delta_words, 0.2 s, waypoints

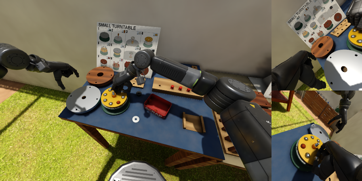R -78 411 342, -4 100 0, -100 -4 0, 6, tips 18 31 107, 18 60 108, 7 44 67, -10 41 60, -22 41 54. L -350 363 383, 0 100 0, -39 0 -92, 56, tips 15 2 125, 15 -95 125, 7 -43 75, -10 -41 66, -21 -39 60. Base. Head 6 40. Camera 465, -1 76 65, 100 1 0

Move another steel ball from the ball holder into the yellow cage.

R right 0 tipaway 0 close 3t499502499i501496498m500500500r500500500l500500500 L right 0 open 1t500500500i500500501m500500500r500500500l500500500 B500500500
